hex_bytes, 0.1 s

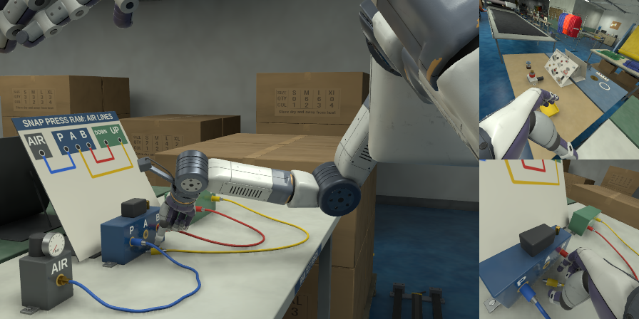R -188 346 1106, -38 93 -1, -1 0 100, 24, tips 15 19 124, 15 74 125, 6 44 74, -10 40 66, -22 39 60. L -135 -58 385, -55 68 49, 59 -9 80, 96, tips 15 12 123, 21 -106 124, 4 -106 125, -13 -107 122, -28 -104 102. Base. Camera 387, 0 14 99, 100 0 0

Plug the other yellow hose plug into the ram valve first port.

7FD80B807800800800C237FF8258058017E0800800800800800800800800800800800800800800800800000800800800800800800800800800800800800800800800800800800
